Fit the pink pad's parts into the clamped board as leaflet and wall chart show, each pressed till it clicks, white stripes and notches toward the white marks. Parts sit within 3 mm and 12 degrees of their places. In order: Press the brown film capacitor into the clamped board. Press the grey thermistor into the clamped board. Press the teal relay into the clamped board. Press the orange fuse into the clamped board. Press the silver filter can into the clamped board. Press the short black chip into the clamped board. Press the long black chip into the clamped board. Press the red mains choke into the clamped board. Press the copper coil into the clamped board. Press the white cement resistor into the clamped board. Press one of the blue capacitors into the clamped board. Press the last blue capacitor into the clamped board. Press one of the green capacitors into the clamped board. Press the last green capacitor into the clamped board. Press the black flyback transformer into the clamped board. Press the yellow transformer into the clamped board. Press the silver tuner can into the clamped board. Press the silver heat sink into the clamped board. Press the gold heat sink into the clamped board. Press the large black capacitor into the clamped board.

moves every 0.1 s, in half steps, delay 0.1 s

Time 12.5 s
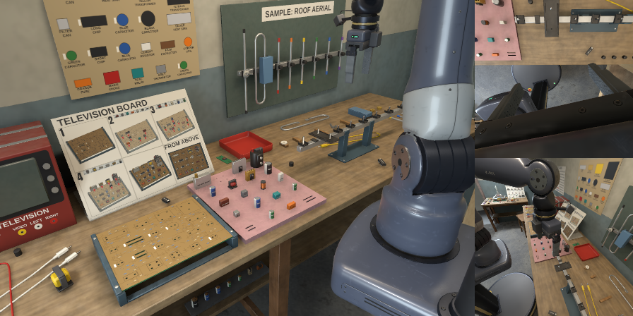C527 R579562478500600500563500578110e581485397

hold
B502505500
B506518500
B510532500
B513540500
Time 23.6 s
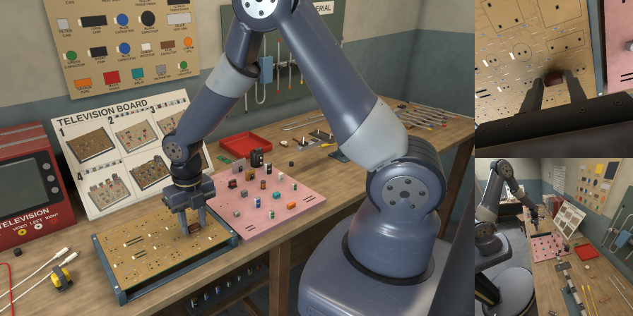C527 R464629406500600500582500557038e512502387

R524436532500500500490
R544464556
R558498575
R562516582
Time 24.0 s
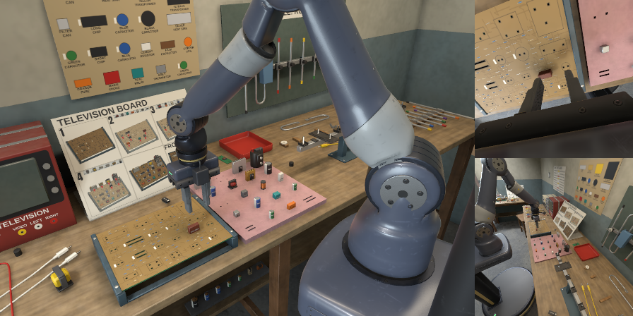C527 R471620415500600500582500557038e521498391

R562518582500500500500
R562518582
R562520582
R561518580
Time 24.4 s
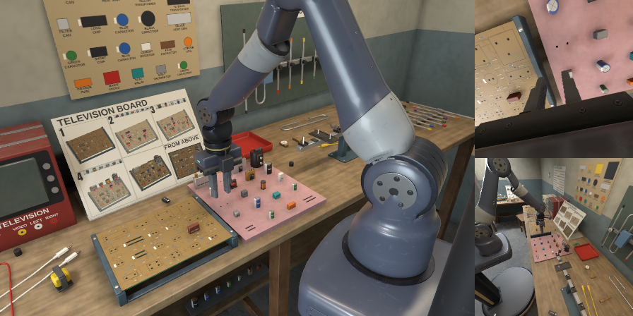C527 R484624433499600499582501557028e525500401

R559518577
R547522561
R532526542
R517528521
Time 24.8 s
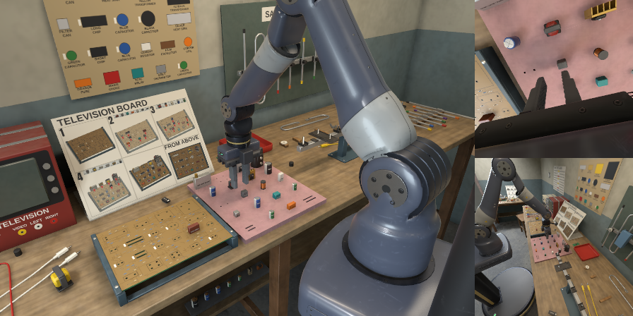C527 R495629448499600499582501557028e528503411

R506522507
R500512500
hold
hold
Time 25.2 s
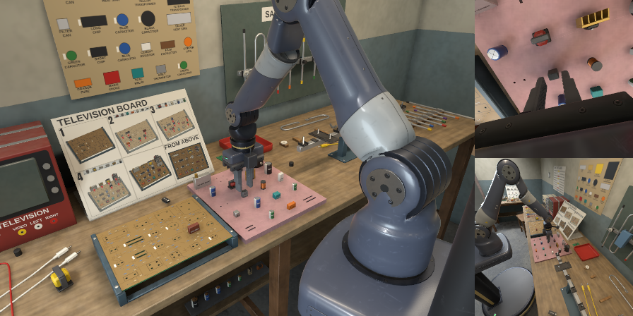C527 R496633450500600499582501557028e527505413

hold
R502508498
R502518498
R502522498
R502520498
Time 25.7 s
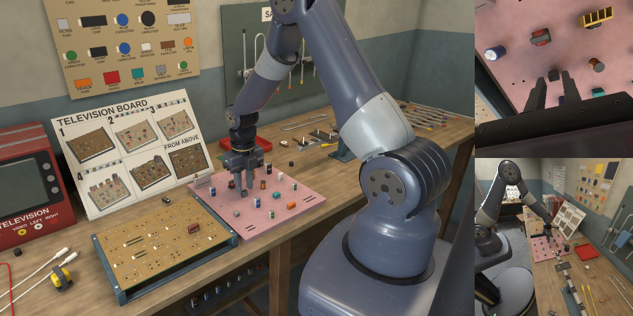C527 R496636450500600499582501557028e525507414

R502514498
R500508500
hold
R502500500
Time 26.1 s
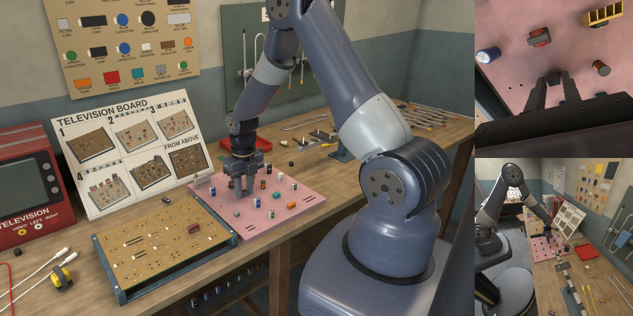C527 R496638450500600499582501557028e524508416

R502500500500500500472
hold
hold
hold
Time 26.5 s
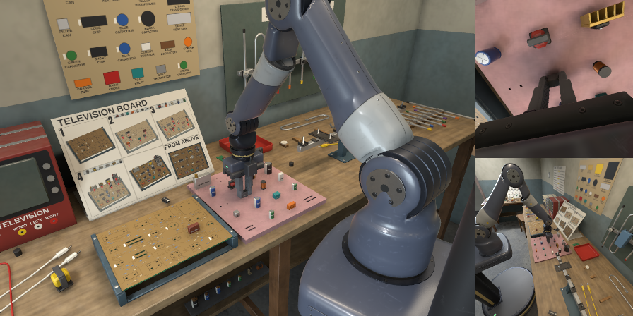C527 R496639450500600499582500557017e524509416

hold
hold
R499474496
R495452487
R477454454
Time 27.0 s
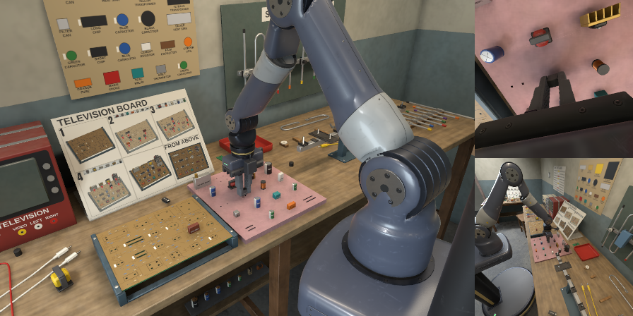C527 R496633449500600500582500557017e526505412

R459470421
R449478403
R449480403
R451482404
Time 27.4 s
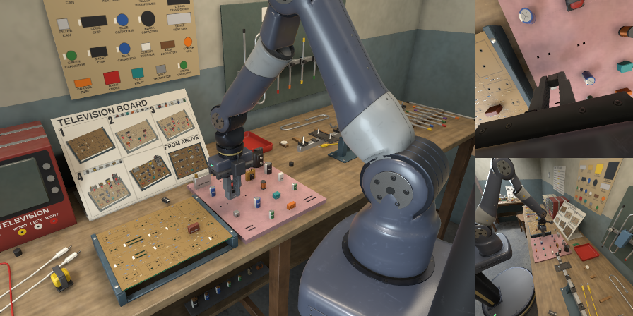C527 R485628430500600500582500557017e523500400

R451480404
R449480403
R449480403
R449482405
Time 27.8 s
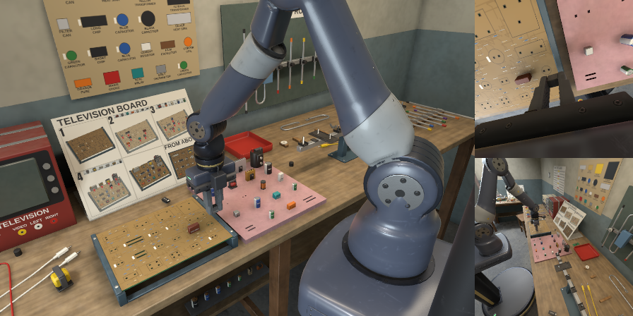C527 R475624409500600500582500557017e519497387

R452486408
R467512436
R481536463
R493538485
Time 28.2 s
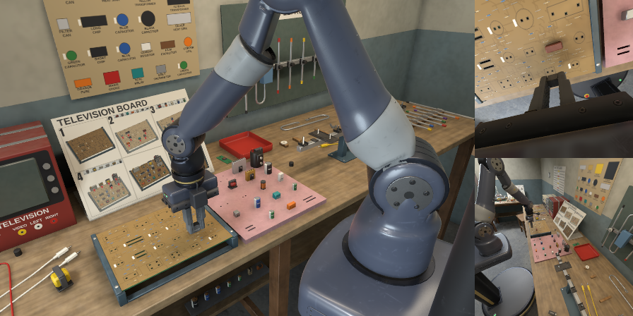C527 R467626394500600500582500557017e514499381

R499528496
R502514500
hold
hold
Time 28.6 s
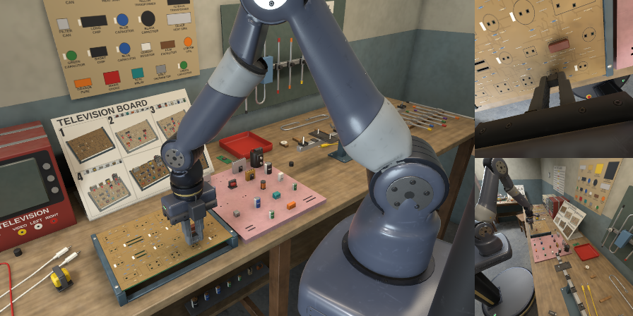C527 R466630393500600500582500557017e511501381

R502504502
R500510500
R500510500
R502508500
R502506502
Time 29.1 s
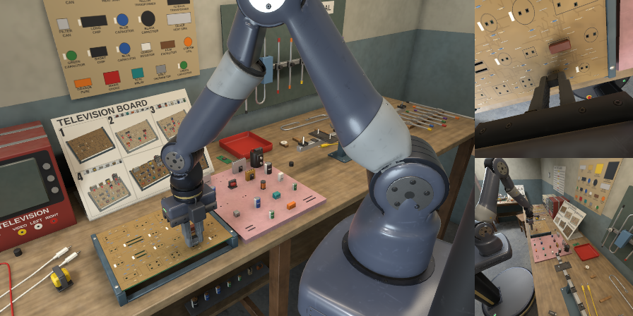C527 R466632393500600500582500557017e510502382

R502506502
R502506500
R502506500
R502502500
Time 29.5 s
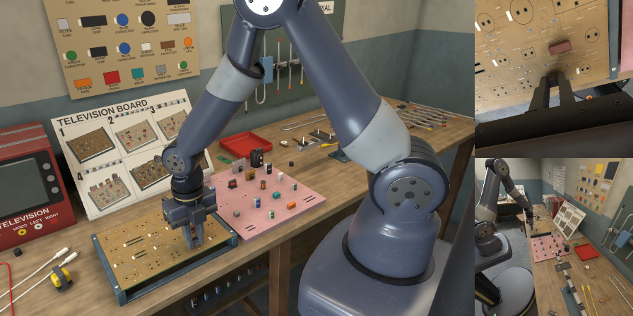C527 R466633393500600500582500557017e509503382

hold
R502500502
R502498502
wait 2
R502498500500500500514
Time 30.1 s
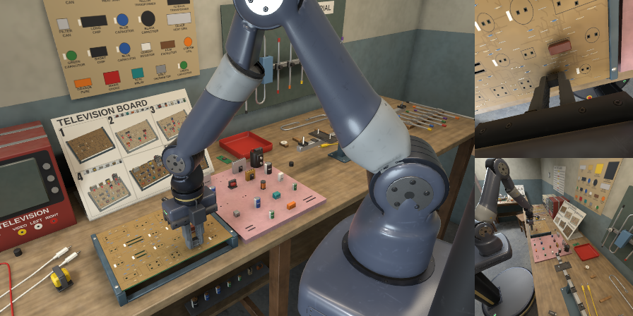C527 R466633393500600499582500557017e509503382

R502498500500500500511
hold
hold
hold
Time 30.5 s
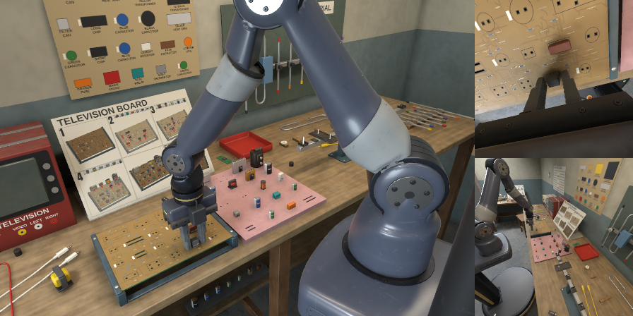C527 R466633393500600499582500557028e509503382

hold
R502476502
R503450503
R510430510
R521424520500500500505
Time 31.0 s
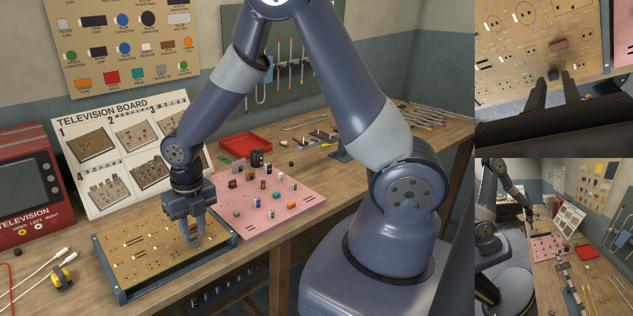C527 R467624394500600499582500557028e516498380

R544454541
R566492563
R574510573500500500497
R579516574
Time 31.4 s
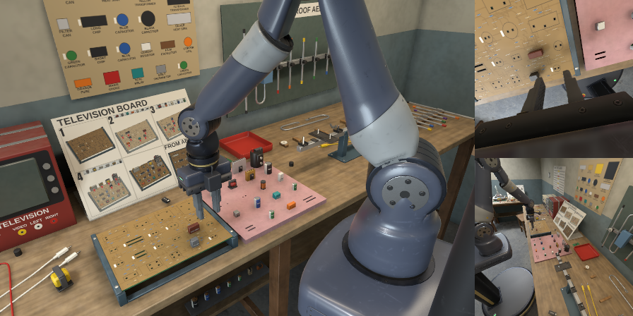C527 R479619406500600499582501557033e526493385

R576516571
R576516573
R577518575
R576518573
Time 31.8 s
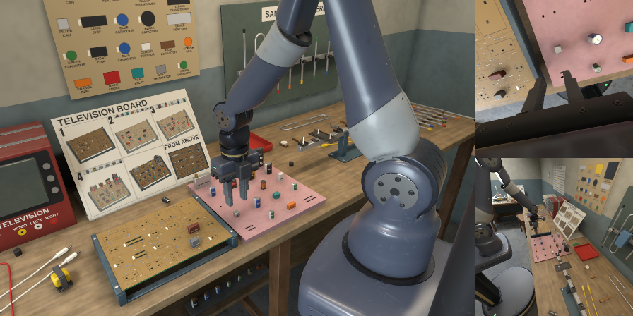C527 R495623422499600499582501557030e531494394

R574516571
R576518573
R574518571
R569518568
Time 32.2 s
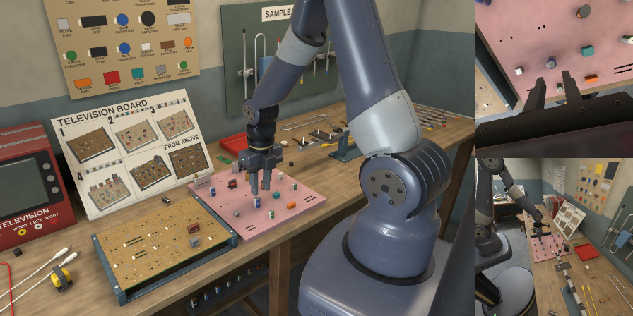C527 R511626438499600499582501557030e537495404

R556522555
R540528538
R521528520
R508522506
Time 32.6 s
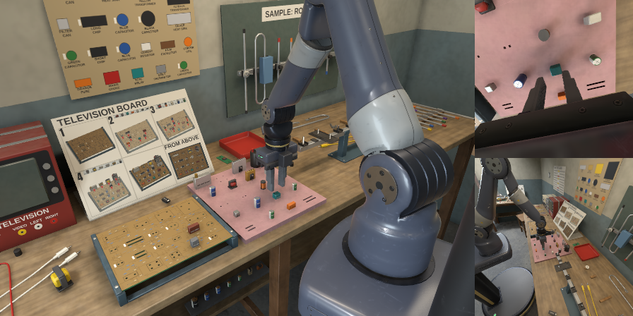C527 R520632447499600499582501557030e539499412

R502512500
hold
hold
hold
R498508500
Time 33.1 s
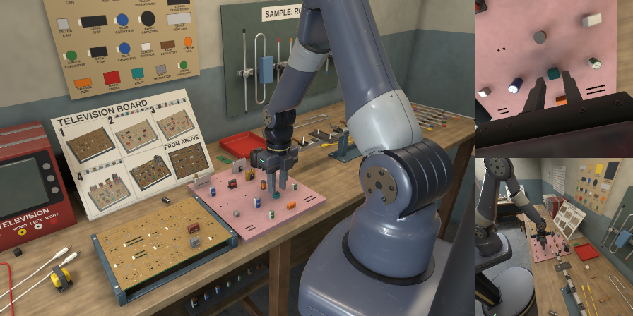C527 R520634447500600499582501557030e539500413

R498516500
R500520500
R500520500502500500500
R500514500
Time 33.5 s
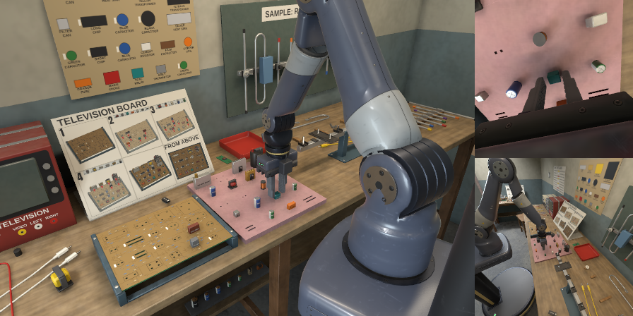C527 R520638447500600500582500557030e537503416

R500508500
R502502500
hold
R502498500500500500470
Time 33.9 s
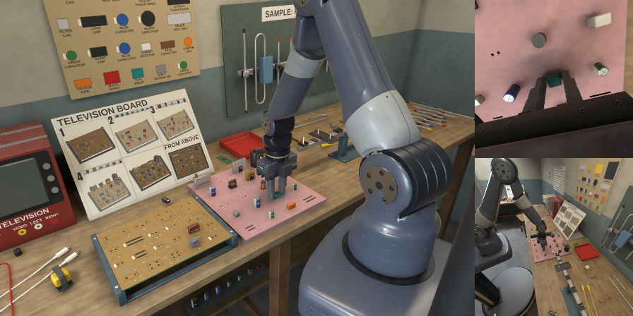C527 R520639447500600500582500557030e537503417

hold
R500500500
hold
hold
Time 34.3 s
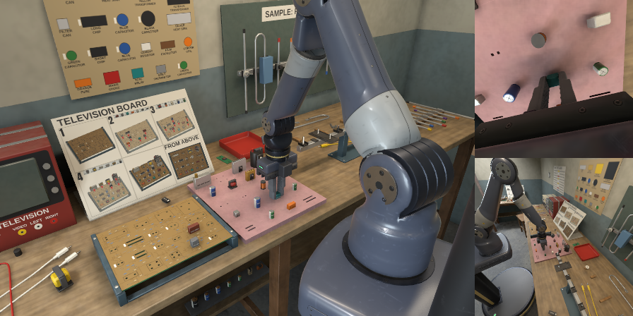C527 R520639447500600500582500557019e537503417

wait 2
R502478498
R499454496
R482440484
R463440465
R445456447
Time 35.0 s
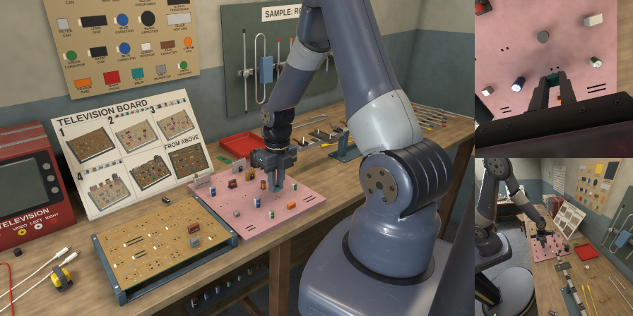C527 R517629445500600500582500557019e539496407

R432478436
R427490431
R426494429
R427494431
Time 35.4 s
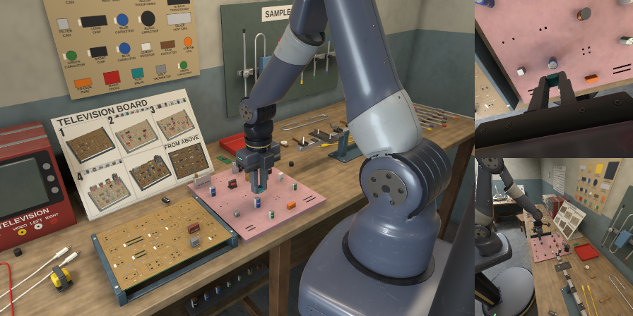C527 R502624430501600501582499557019e532494397

R427494431
R427496431
R427496431
R424496429
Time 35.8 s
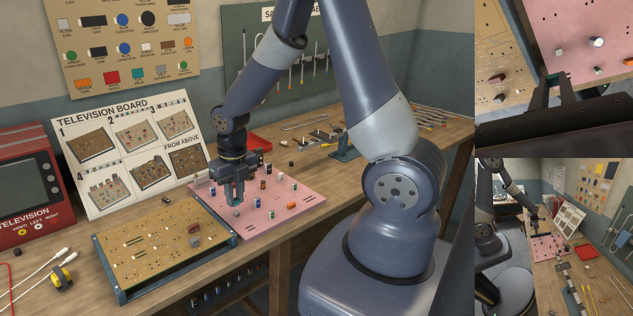C527 R486623415501600501582499557019e525495389

R426496429
R424496429
R425496431
R429500434
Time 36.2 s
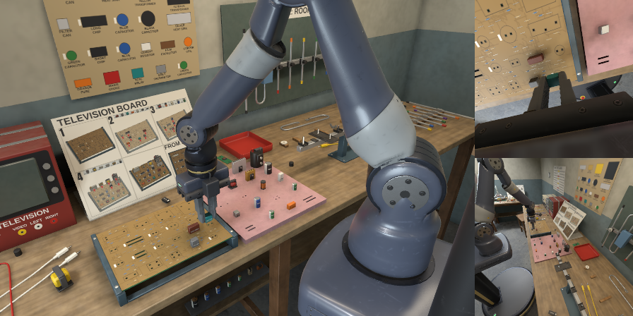C527 R470622399501600501582499557019e517497381

R434508437
R450522454498500502500
R469536470
R487534487
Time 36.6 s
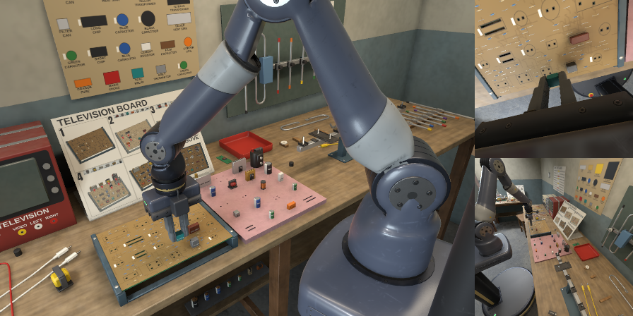C527 R457625387500600500582500557019e508502377

R497526497
hold
R502502502
hold
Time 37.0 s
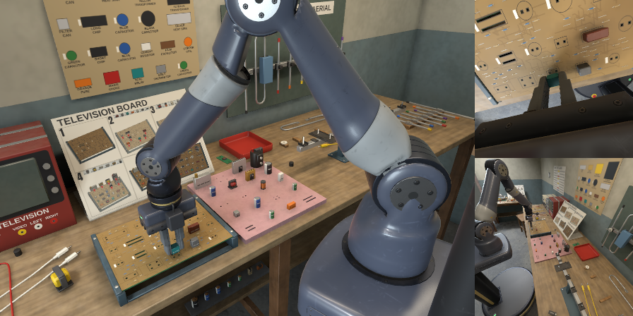C527 R456630386500600500582500557019e506504377

hold
R502504500
R502508500
R502508502
R502508502
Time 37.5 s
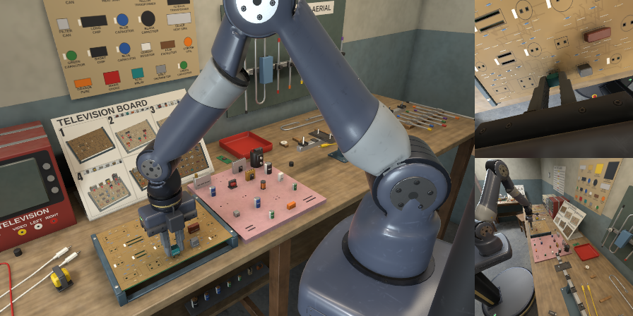C527 R456632386500600500582500557019e505505377

R502508500
R502506500
R502506502
hold
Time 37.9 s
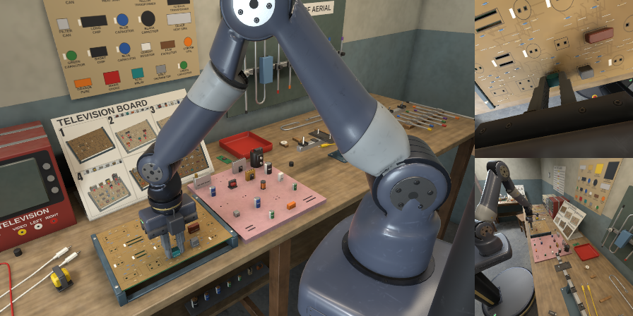C527 R456633386500600500582500557019e504506377

hold
R502502500
R502500500
R502498500
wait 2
R502498500500500500514
R502498500500500500511
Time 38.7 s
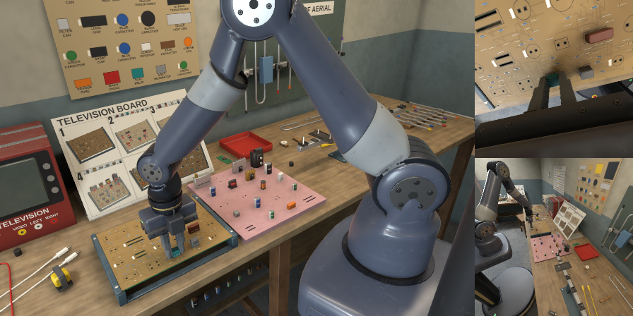C527 R456633386500600500582500557025e504506377

hold
hold
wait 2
R502474502
R507452505
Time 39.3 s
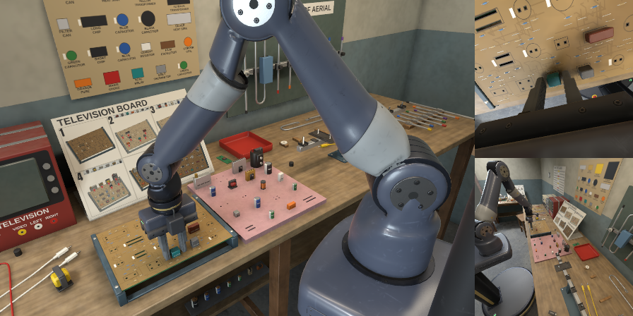C527 R456631386500600500582500557030e505505377

R536454523
R567468542500500500506
R586486554
R591500557
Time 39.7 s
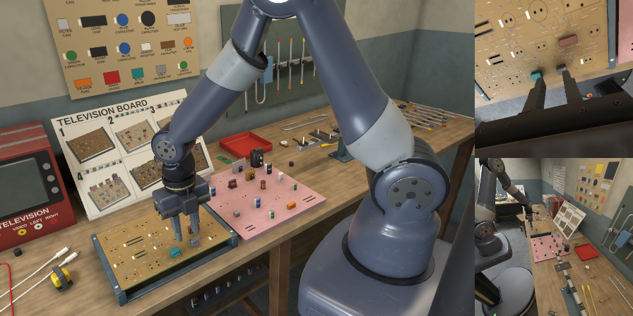C527 R468624394500600500582500557036e516498380

R592506559
R589506558
R592506559
R593506559
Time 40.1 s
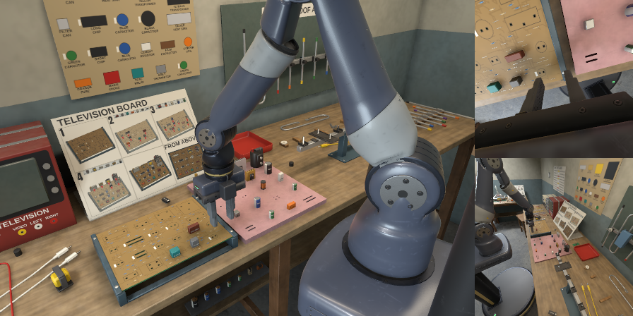C527 R488626407500600500582501557036e525494387

R589506558
R589506558
R592506559
R592506559
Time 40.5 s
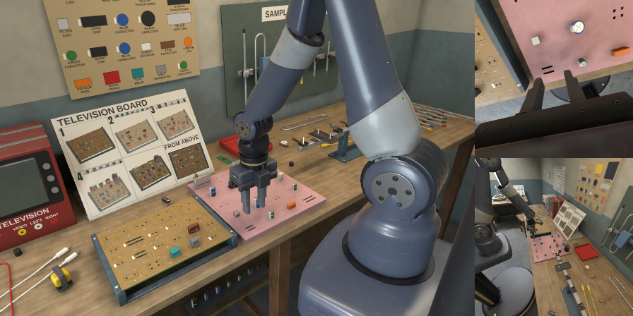C527 R507627420499600500582501557036e534493395

R589508558500500498500
R585510556
R572516547
R555522535
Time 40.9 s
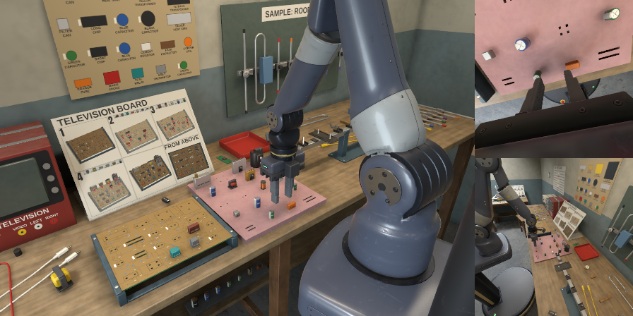C527 R525629431499600499582501557036e542494403

R531524520
R512522508
R502512502
hold
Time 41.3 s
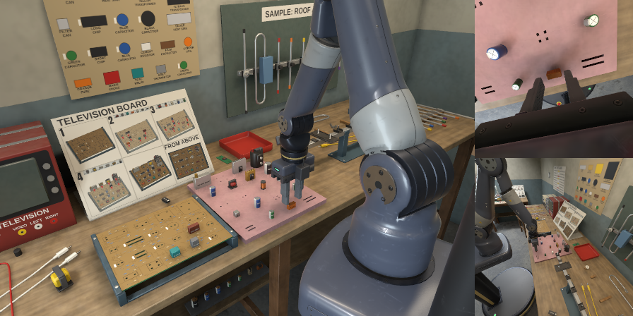C527 R529634434500600499582501557036e542496408

R500500500
hold
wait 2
R500506500
R502514500
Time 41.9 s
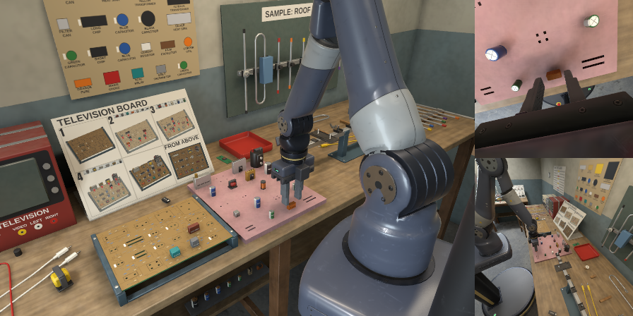C527 R529635434500600499582500557036e542497409

R502520500
R500518500
R500512500
R500508500
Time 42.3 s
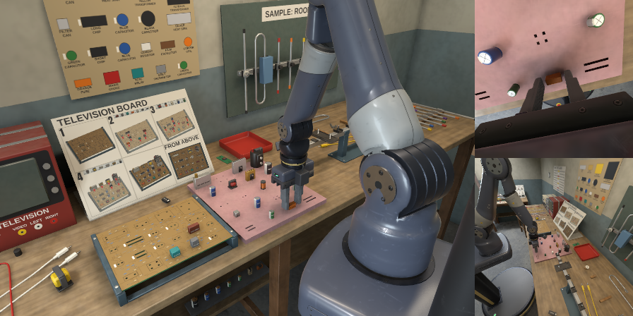C527 R529638434500600499582500557036e540499412

hold
hold
R502498498500500500464
hold
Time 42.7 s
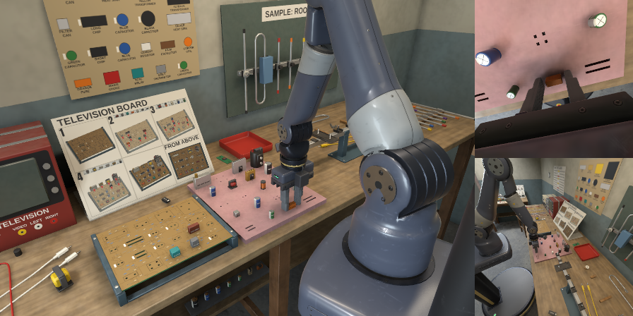C527 R529639434500600499582500557032e540500413

hold
R500500500
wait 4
R500502500
hold
hold
R500476500
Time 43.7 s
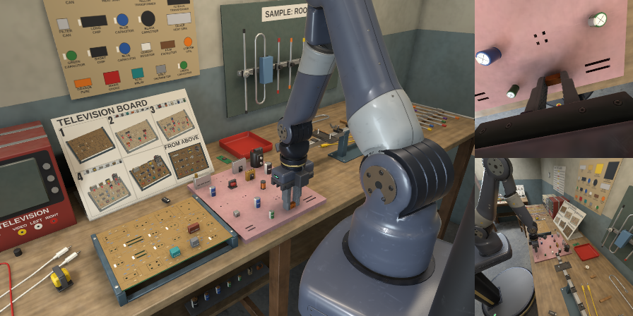C527 R529639434500600499582500557025e540500413

R493450495
R468440477
R439444459
R420462447
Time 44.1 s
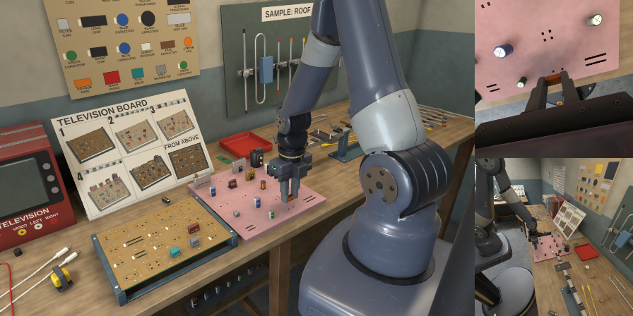C527 R524629431500600500582500557025e541492400

R413480442
R408492439
R406496439
R406498437
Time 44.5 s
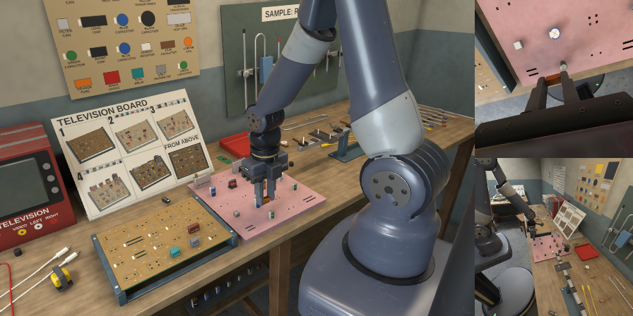C527 R504624418501600500582499557025e533492391

R408496439
R408496439
R408498439
R406498439
